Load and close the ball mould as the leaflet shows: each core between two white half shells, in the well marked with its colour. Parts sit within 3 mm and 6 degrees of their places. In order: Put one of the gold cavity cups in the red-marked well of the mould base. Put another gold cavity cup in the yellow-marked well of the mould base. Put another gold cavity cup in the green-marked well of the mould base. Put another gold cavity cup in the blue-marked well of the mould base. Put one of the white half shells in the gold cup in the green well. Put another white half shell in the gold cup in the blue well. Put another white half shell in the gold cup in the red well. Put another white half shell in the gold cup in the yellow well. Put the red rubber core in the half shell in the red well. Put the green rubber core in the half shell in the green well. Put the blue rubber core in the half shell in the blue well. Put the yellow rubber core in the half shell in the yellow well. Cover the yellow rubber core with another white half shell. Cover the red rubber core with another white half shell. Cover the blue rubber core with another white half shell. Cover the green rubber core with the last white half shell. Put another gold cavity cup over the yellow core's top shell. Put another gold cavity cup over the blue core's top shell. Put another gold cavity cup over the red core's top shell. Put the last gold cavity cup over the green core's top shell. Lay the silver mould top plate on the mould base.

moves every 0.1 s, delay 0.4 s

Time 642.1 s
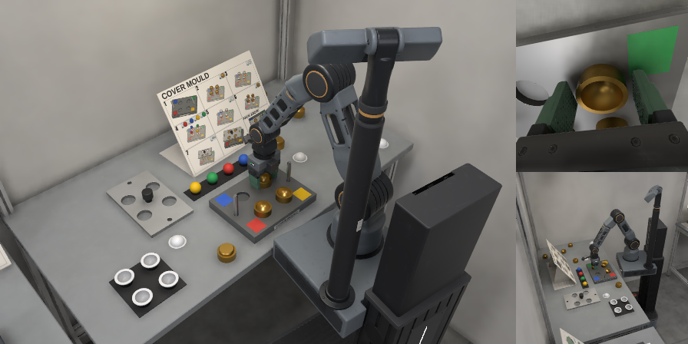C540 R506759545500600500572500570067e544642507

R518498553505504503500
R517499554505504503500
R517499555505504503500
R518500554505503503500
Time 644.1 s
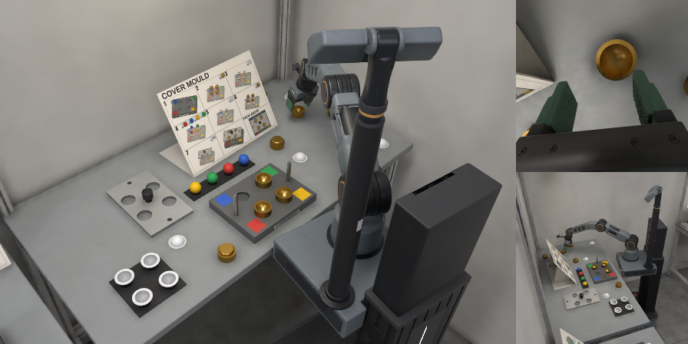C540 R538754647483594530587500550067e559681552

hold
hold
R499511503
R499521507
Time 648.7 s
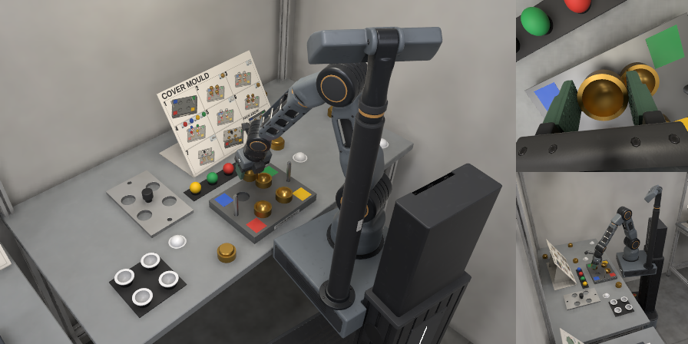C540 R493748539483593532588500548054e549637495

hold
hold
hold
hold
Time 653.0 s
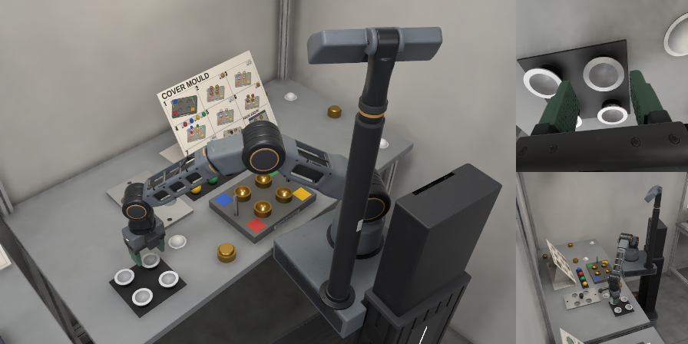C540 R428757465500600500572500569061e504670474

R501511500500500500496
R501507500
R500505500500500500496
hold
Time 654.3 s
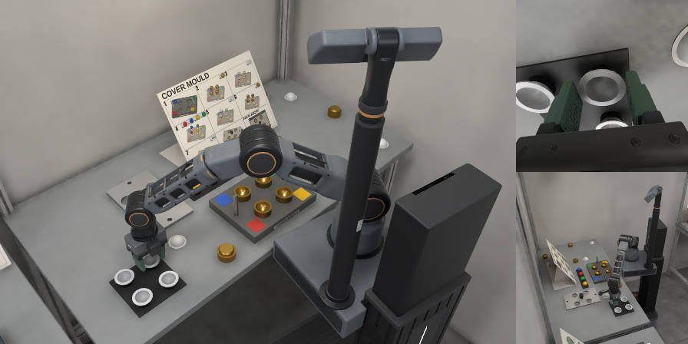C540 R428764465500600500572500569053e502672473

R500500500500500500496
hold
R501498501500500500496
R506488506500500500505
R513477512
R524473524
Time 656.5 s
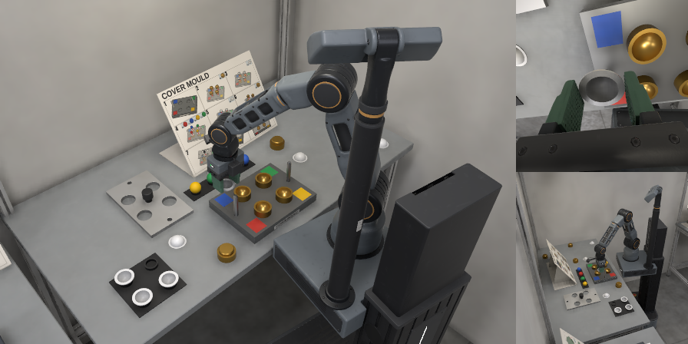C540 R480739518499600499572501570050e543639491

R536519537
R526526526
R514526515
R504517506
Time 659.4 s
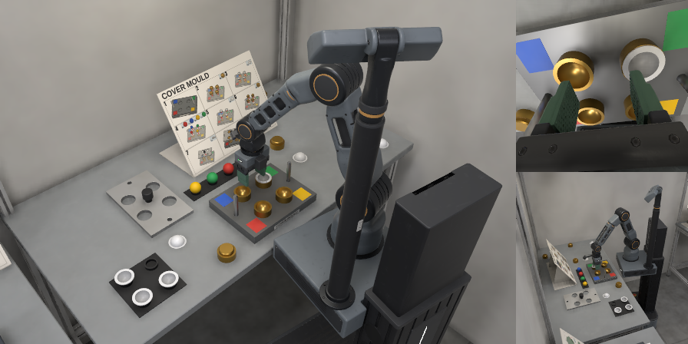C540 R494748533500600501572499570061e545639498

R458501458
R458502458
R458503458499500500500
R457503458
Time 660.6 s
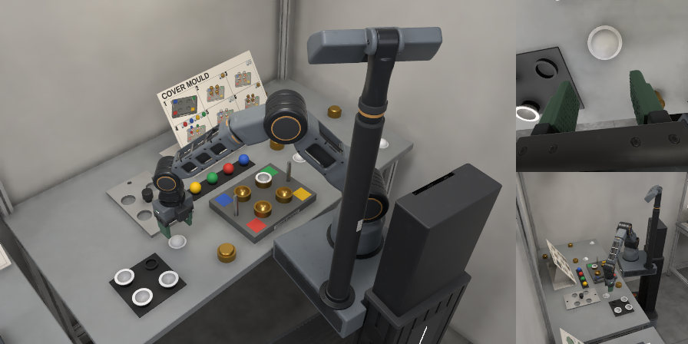C540 R443750480500600501572500570061e517654482

R460510461
R467511467
R476511477
R487508488
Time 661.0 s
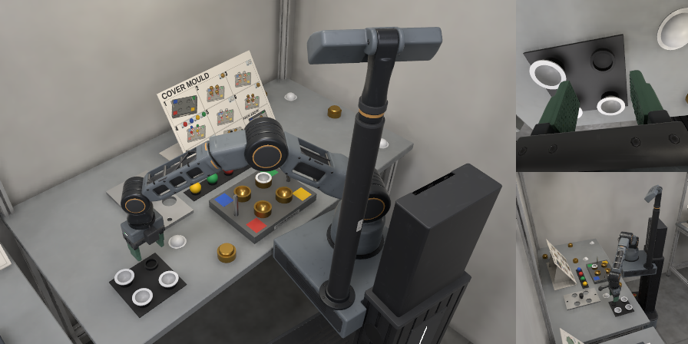C540 R426753463500600500572499570061e505667474

hold
hold
hold
hold
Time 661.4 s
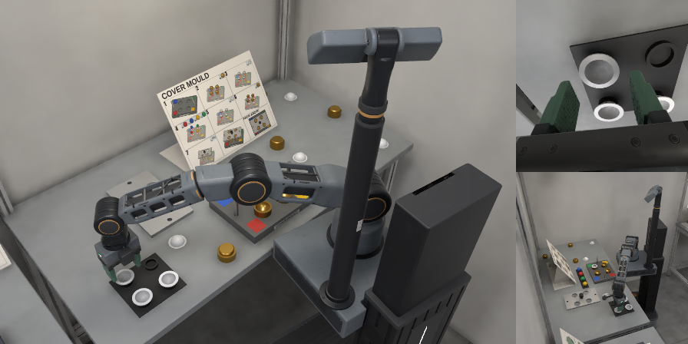C540 R414757451500600500572500570061e496688467

R500508502
R500515503
R500516503
R500511501500500500496
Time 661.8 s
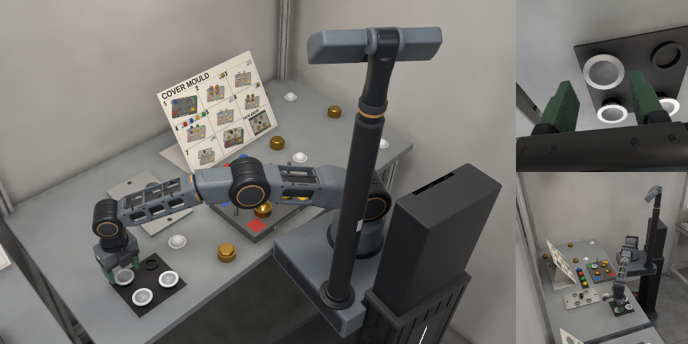C540 R413757450500600500572500570061e495691466

R501507500
R500505500500500500496
R500502500
hold
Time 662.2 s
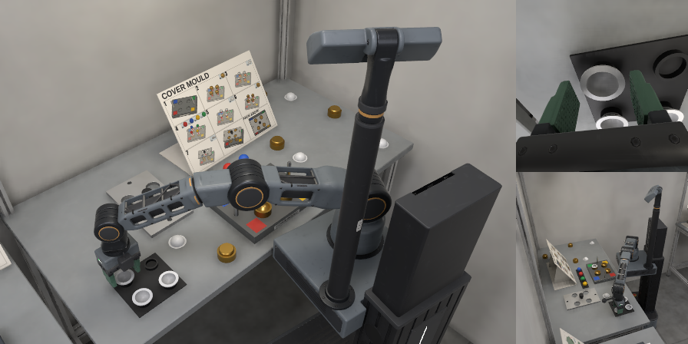C540 R413762451500600500572500570061e495692467

R500500500500500501496
hold
R501500500500500500496
R500499500500500500496
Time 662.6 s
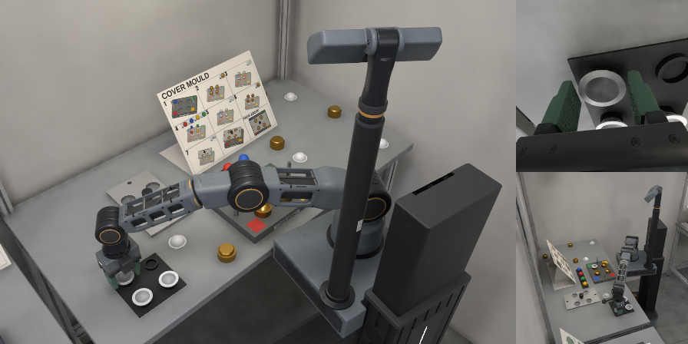C540 R413764451500600500572500570057e494694467

R500499500500500500496
hold
R500500500500500500496
R500500500500500500505
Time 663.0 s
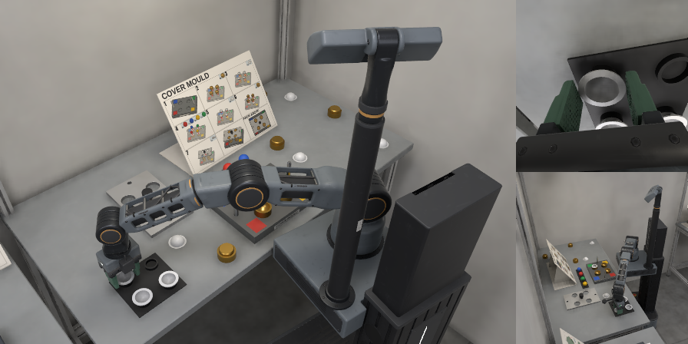C540 R413764451500600500572500570052e494693467

hold
R504494504
R510484510
R519478520500500500505
R531481531
R539486538
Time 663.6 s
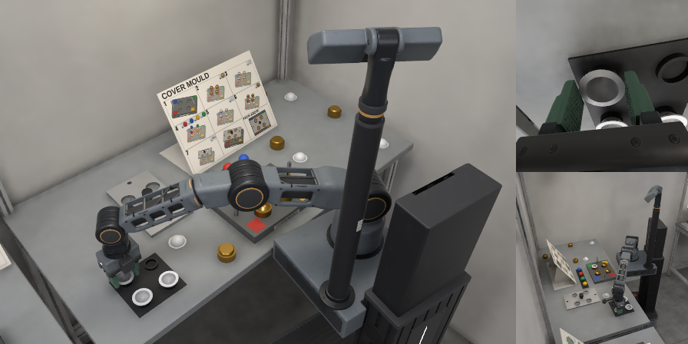C540 R413764451499600500572500570050e494693467

R542488541
R542490541
R541492542
R541493542
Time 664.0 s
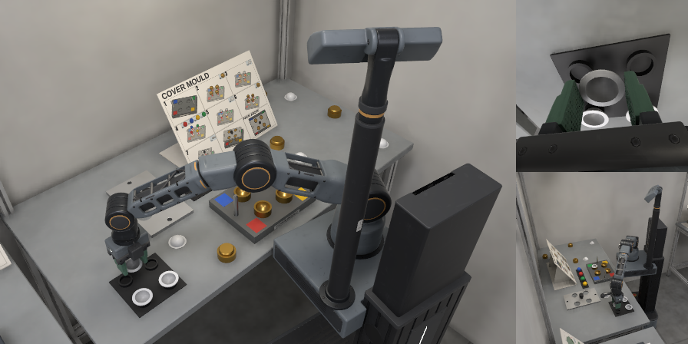C540 R421757459499600500572501570050e500677471

R541493542
R542493542
R542493542
R542494542
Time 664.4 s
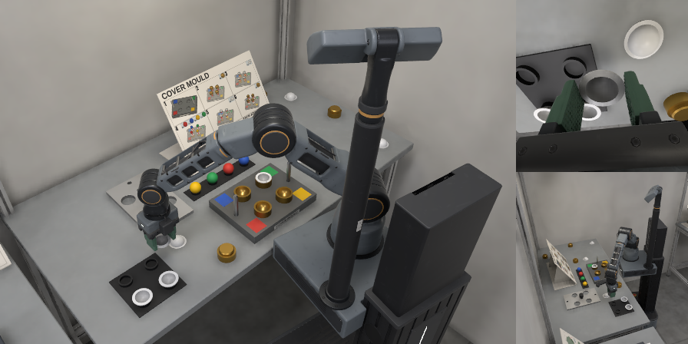C540 R438753476499600500572501570050e511659479

R541495542
R541495543
R541496542
R541497542
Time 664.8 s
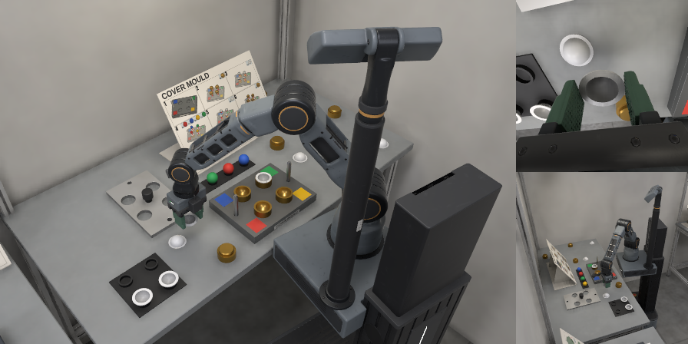C540 R455750494499600499572501570050e523649486

R542498543
R537501538
R529505530
R518505520
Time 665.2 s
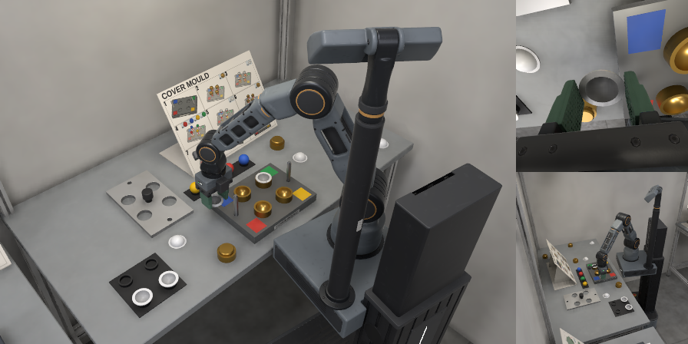C540 R472748511499600499572501570050e534643492

R508503510
R502501503501500500500
hold
hold
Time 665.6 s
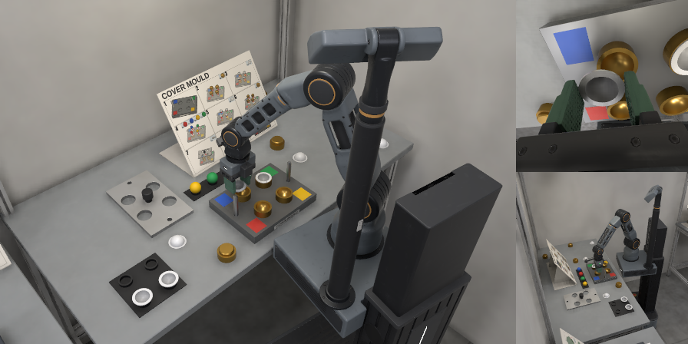C540 R487748526499600499572501570050e542640496

R499508501
R499516501
R500518501
R501514500
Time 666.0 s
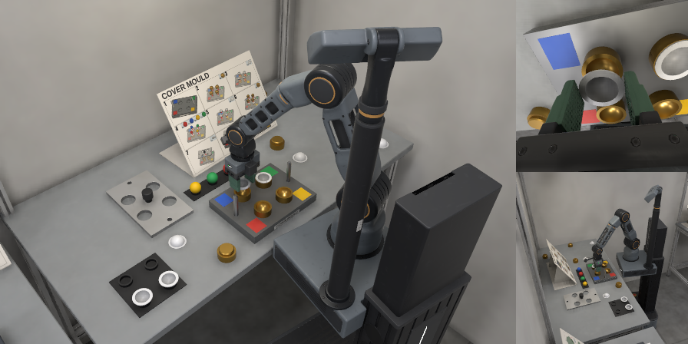C540 R489749529499600500572500570050e542640497

R500508500
R500505500500501500512
hold
hold
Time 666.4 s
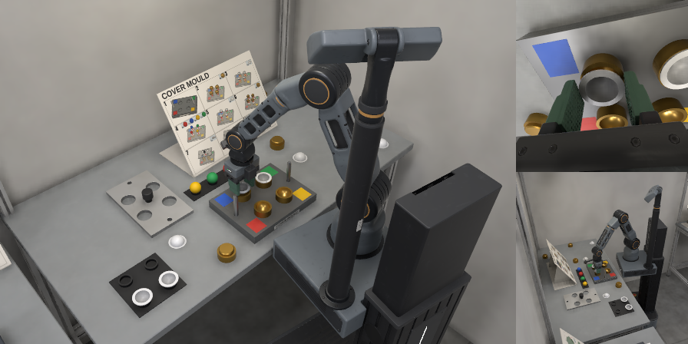C540 R489754529500600500572500570050e539642499

hold
hold
hold
hold
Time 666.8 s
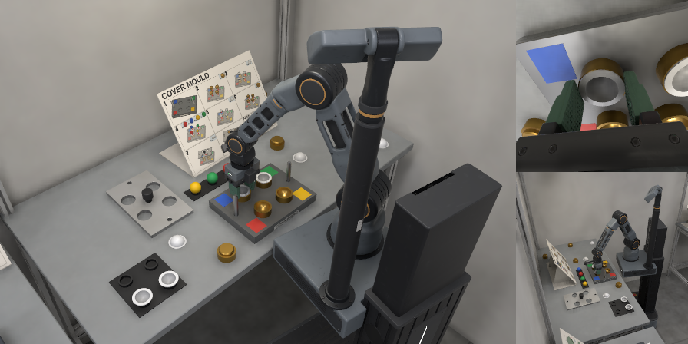C540 R489757529500600500572500569050e538643500

hold
hold
hold
R500485500
R499470498
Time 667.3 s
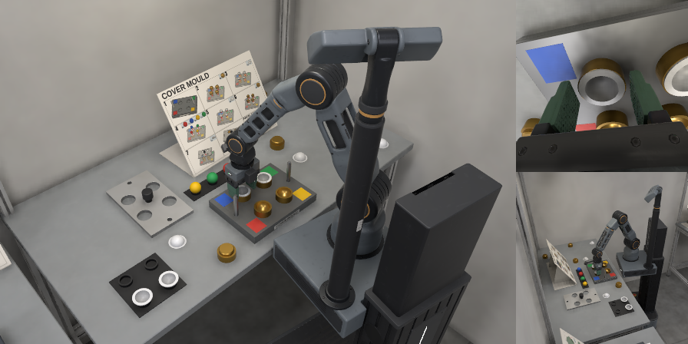C540 R489757529499600500572500569062e538643500

R493461488
R485463477
R477473467
R473483460
R470492455
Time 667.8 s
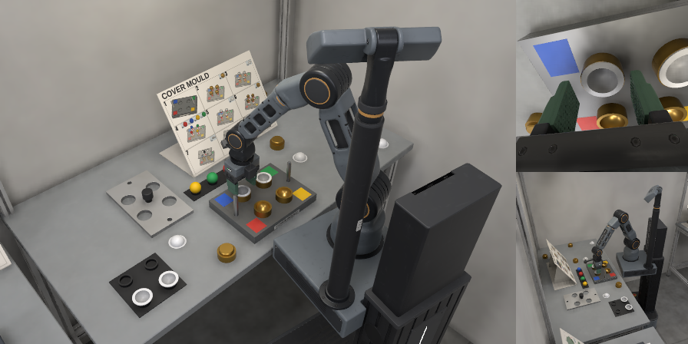C540 R489751529499600500572501569062e541641498

R469497454
R470501455
R470504454499499500500
R470506454
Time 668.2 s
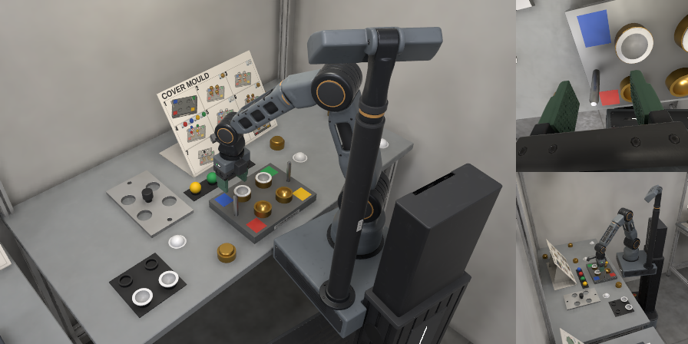C540 R481739516499600501572500569062e545638491

R469507454
R470508455
R470510455
R470511455
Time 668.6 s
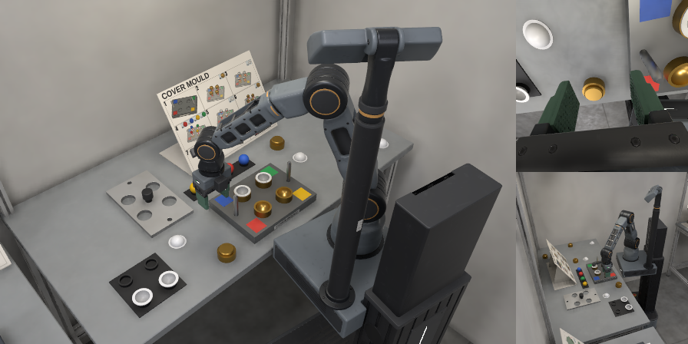C540 R469738497500600501572500569062e538640486

R470511455
R470512456
R470514456
R470515457
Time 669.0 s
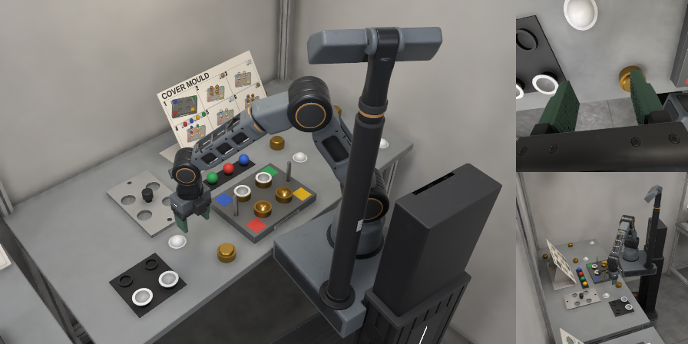C540 R456741478500600501572500570062e528645480

R471515457
R471517458
R472519459
R478518467
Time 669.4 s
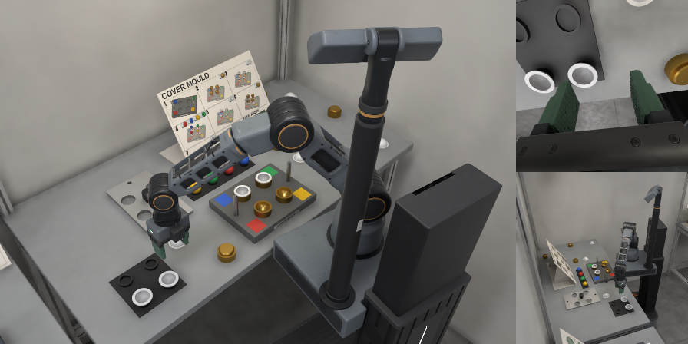C540 R444746459500600501572499570062e517654472

R485516477
R492510489
hold
R499501500500500500500
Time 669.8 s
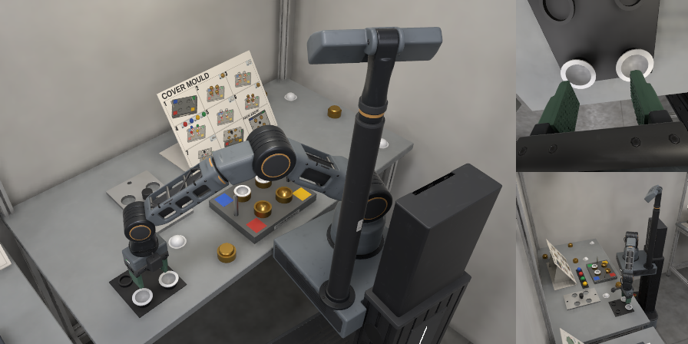C540 R432753442500600501572499570062e507668463

hold
hold
R501507501499500500500
R501514502
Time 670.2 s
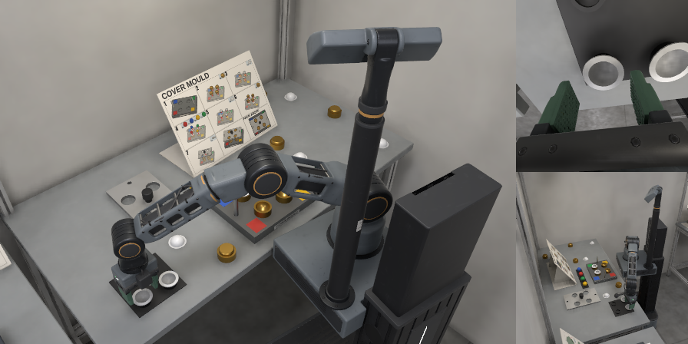C540 R428757435500600501572500570062e503675459

R500515502
R500511501500500500496
R500507500
R500505500500500500496
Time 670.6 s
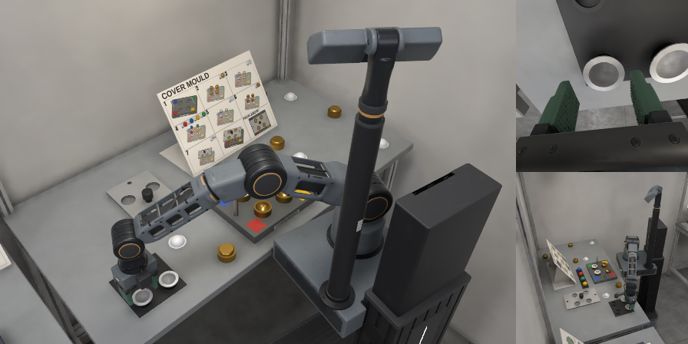C540 R428758435500600500572500570062e503676459

R500502500
hold
R501500500500500500496
R500500500
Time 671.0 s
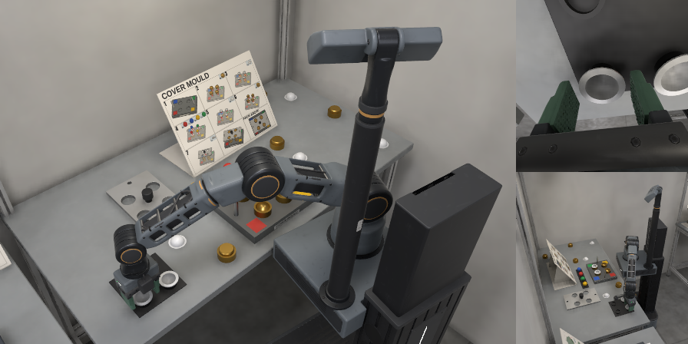C540 R428763436500600500572500570062e502678459

R500499500500500500496
hold
R500500500500500500496
hold
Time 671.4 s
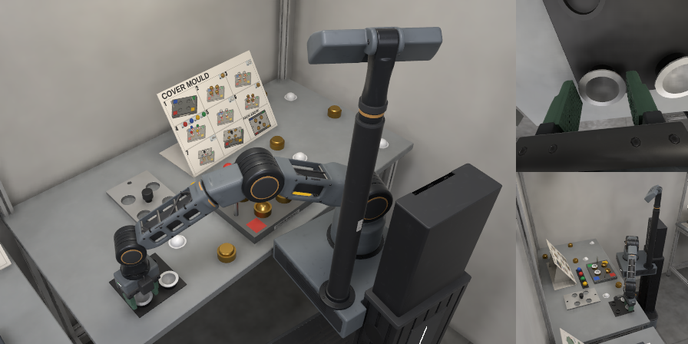C540 R428764436500600500572500570053e502678459

R500500500500500500496
R501498501500500500505
R504487504
R509477509
R520474520
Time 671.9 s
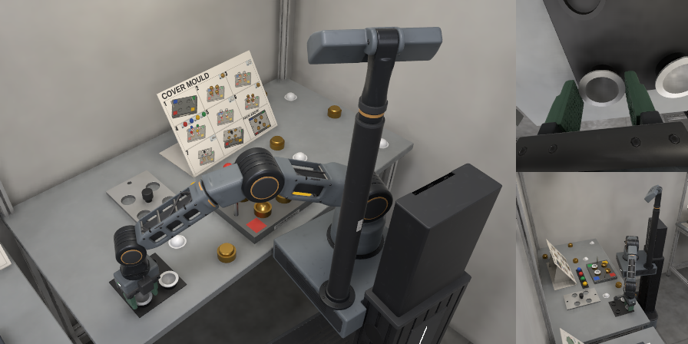C540 R428764436500600500572500570051e502678459

R531480530
R537485536
R539488537
R539490538
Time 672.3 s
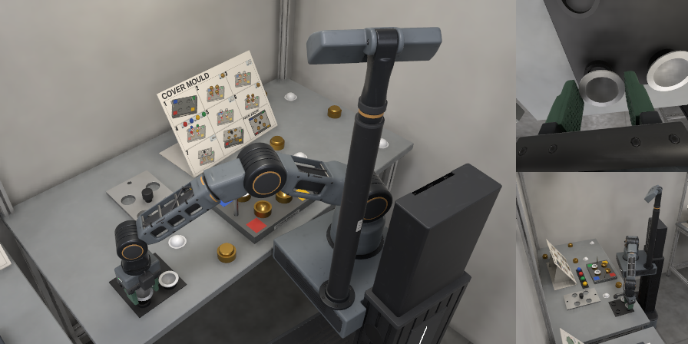C540 R430759437500600500572500570050e504674460

R538492538
R539494539
R539494538
R539495538
